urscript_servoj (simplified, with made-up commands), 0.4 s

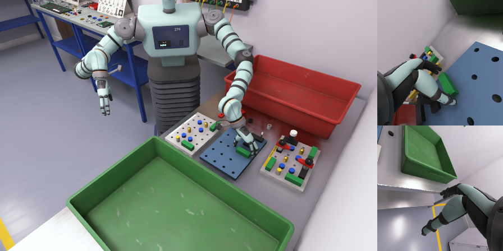R joints 37 54 -7 121 85 -117 77, 509 -292 192, 0 0 -100, 100 0 0, 81, tips 13 -10 103, 18 89 104, 3 90 105. L joints 76 37 -67 53 65 -85 110, 694 270 46, 0 0 -100, -71 -70 0, 74, tips 12 4 105, 20 -83 106, 5 -83 105. Torso joints 203. Base. Camera 1327 1 783, -74 4 -67, 8 100 -3
right: servoj([0.6414, 0.9510, -0.1183, 2.1124, 1.4776, -2.0334, 1.3416])
right: rq_move(0)
right: set_thumb([0.013, -0.010, 0.103])
right: set_index([0.018, 0.089, 0.104])
right: set_middle([0.003, 0.090, 0.105])
left: servoj([1.3184, 0.6458, -1.1719, 0.9253, 1.1356, -1.4872, 1.9137])
left: rq_move(21)
left: set_thumb([0.012, 0.004, 0.105])
left: set_index([0.020, -0.083, 0.106])
left: set_middle([0.005, -0.083, 0.105])
set_torso([0.203])
set_base([0.000, 0.000, 0.0000])

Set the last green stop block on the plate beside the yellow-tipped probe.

left: servoj([1.3078, 0.6315, -1.1767, 0.9006, 1.1163, -1.4585, 1.9066])
left: rq_move(35)
left: set_thumb([0.013, -0.001, 0.105])
left: set_index([0.020, -0.080, 0.106])
left: set_middle([0.005, -0.080, 0.105])
set_base([0.000, 0.000, -0.0001])
